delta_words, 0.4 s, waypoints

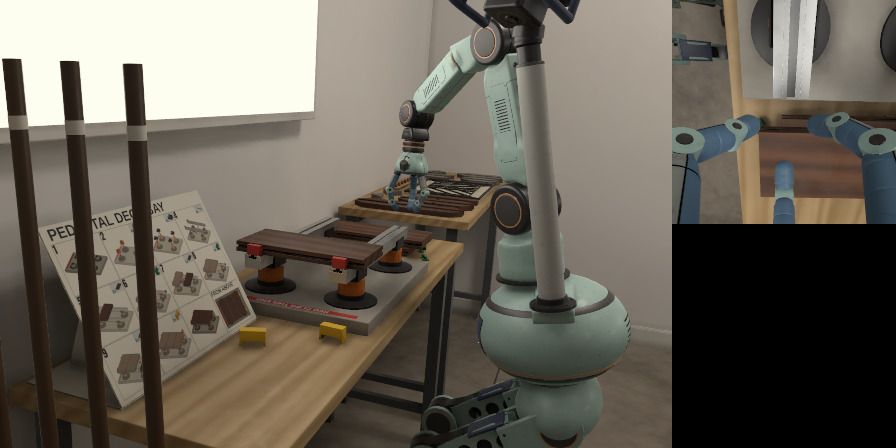R 214 320 1698, -4 100 -8, -64 4 77, 47, tips 0 -32 146, 27 16 147, -27 16 147. Base. Camera 499, 1 22 98, 100 -5 0

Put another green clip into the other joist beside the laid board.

R right 57 down 8 away 133 tipnear 1 ccw 1 tipleft 1t500499501i501500500m500500500 B500500500
